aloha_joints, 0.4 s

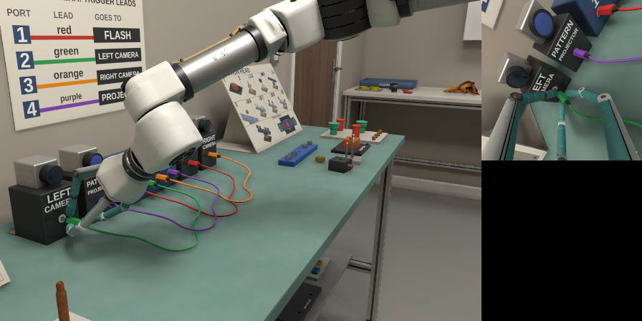R joints 84 -9 -115 62 -143 49 89, 706 241 45, 75 22 -63, -60 -18 -78, 20, tips 0 -17 199, 14 8 200, -15 8 199. Torso joints 439. Base. Camera -27 539 371, 68 -67 -28, -70 -71 0
[1.467, -0.163, -2.008, 1.087, -2.497, 0.851, 1.560, 0.12, 0.000, -0.017, 0.199, 0.014, 0.008, 0.200, -0.015, 0.008, 0.199, 0.439, 0.000, 0.000, 0.000]

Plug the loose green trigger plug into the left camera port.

[1.460, -0.153, -2.024, 1.141, -2.600, 0.870, 1.650, 0.12, 0.000, -0.017, 0.200, 0.015, 0.009, 0.200, -0.015, 0.009, 0.200, 0.439, 0.000, 0.000, 0.000]
